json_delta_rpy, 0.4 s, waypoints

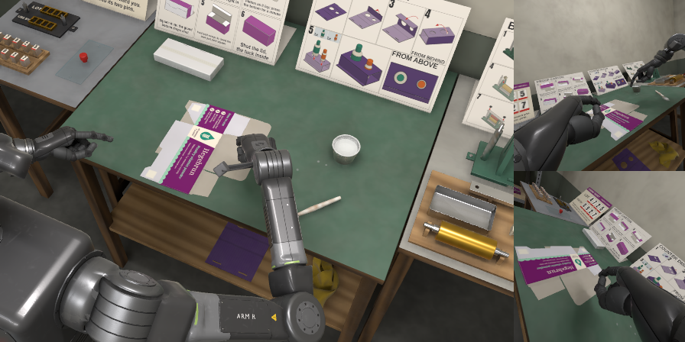R 528 -185 912, 12 16 -98, 82 55 19, 0, tips 32 78 95, 28 109 122, 5 40 64, -10 38 59, -22 37 54. L 384 160 916, 28 -62 -73, -84 22 -50, 0, tips 33 -78 94, 29 -110 122, 5 -40 64, -10 -38 59, -22 -37 54. Base. Camera -193 -522 1976, 54 24 -81, 42 -91 1

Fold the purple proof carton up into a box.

{"right": {"position": {"x": 66.6, "y": 42.1, "z": -60.8}, "rotation": {"roll": -0.1, "pitch": -0.4, "yaw": -0.2}, "thumb": {"thumb_x": 0.4, "thumb_y": 0.1, "thumb_z": 0.7}, "index": {"index_x": 0.0, "index_y": 0.1, "index_z": 0.0}, "middle": {"middle_x": 0.0, "middle_y": 0.0, "middle_z": -0.1}, "ring": {"ring_x": 0.1, "ring_y": 0.4, "ring_z": 0.4}, "little": {"little_x": 0.1, "little_y": 0.0, "little_z": -0.1}}, "left": {"position": {"x": 8.8, "y": 9.7, "z": -28.6}, "rotation": {"roll": -3.1, "pitch": 14.2, "yaw": 3.5}, "thumb": {"thumb_x": 0.7, "thumb_y": -0.7, "thumb_z": -0.2}, "index": {"index_x": 0.1, "index_y": 0.0, "index_z": 0.0}, "middle": {"middle_x": -0.1, "middle_y": -0.3, "middle_z": 0.6}, "ring": {"ring_x": 0.0, "ring_y": -0.5, "ring_z": -0.4}, "little": {"little_x": 0.3, "little_y": 0.0, "little_z": -0.4}}, "base": {"forward": -0.1, "left": 0.0, "turn_left": 0.0}}
